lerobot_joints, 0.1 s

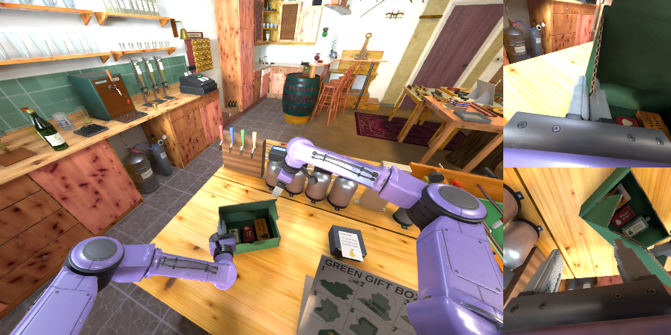R joints 96 51 86 93 -62 -89 14, 589 -221 278, 22 15 -96, -80 59 -9, 75. L joints 78 13 52 97 -42 107 94, 557 31 127, 98 1 -18, 1 -100 1, 6. Torso joints 838. Base. Camera 135 -16 766, 77 -15 -63, -19 -98 0
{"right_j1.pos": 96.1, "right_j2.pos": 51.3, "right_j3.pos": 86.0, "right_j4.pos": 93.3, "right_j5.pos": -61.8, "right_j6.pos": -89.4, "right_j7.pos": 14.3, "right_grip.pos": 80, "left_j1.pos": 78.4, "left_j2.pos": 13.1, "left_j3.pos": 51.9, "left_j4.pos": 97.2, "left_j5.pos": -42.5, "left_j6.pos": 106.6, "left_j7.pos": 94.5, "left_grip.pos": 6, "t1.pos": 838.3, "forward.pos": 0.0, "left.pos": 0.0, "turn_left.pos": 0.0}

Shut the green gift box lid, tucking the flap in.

{"right_j1.pos": 96.5, "right_j2.pos": 41.5, "right_j3.pos": 86.6, "right_j4.pos": 85.6, "right_j5.pos": -55.2, "right_j6.pos": -97.6, "right_j7.pos": 8.1, "right_grip.pos": 84, "left_j1.pos": 78.3, "left_j2.pos": 12.8, "left_j3.pos": 51.7, "left_j4.pos": 97.1, "left_j5.pos": -43.0, "left_j6.pos": 107.0, "left_j7.pos": 94.5, "left_grip.pos": 0, "t1.pos": 838.1, "forward.pos": 0.0, "left.pos": 0.0, "turn_left.pos": 0.0}
